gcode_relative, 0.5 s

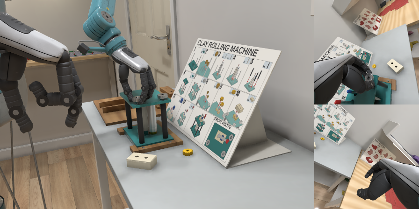R 448 -303 262, 0 0 -100, 97 26 0, 24, tips 15 19 125, 15 74 125, 6 43 74. L 431 180 150, 0 0 -100, -97 23 0, 19, tips 16 -29 124, 24 -63 125, 6 -64 125. Base. Camera 668 -664 393, -20 93 -29, 98 19 -8

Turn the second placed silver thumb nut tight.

T1 G91 G1 X0.0 Y0.0 Z0.0 A0.0 B0.0 C0.0 S24.8
T2 G91 G1 X-0.1 Y0.9 Z-0.2 A0.0 B-0.2 C-27.9 S4.6
